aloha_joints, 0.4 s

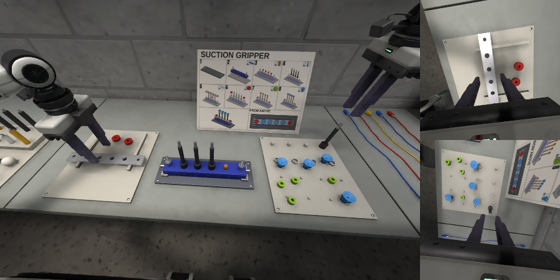R joints 113 47 -104 64 -77 99 -74, 547 -393 177, -1 0 -100, 100 -1 -1, 30. L joints 84 70 -80 104 89 -95 -57, 436 377 59, 0 0 -100, 100 0 0, 60. Torso joints 335. Base. Head 3 47. Camera 149 4 445, 68 4 -74, 6 -100 0
[1.465, 1.218, -1.391, 1.807, 1.552, -1.655, -0.988, 0.47, 1.970, 0.825, -1.821, 1.117, -1.347, 1.736, -1.288, 0.24, 0.335, 0.000, 0.000, 0.000, 0.059, 0.826]

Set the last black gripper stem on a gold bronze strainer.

[1.464, 1.218, -1.391, 1.807, 1.552, -1.654, -0.988, 0.47, 1.924, 0.853, -1.841, 1.166, -1.362, 1.662, -1.274, 0.24, 0.335, 0.000, 0.000, 0.000, 0.059, 0.826]
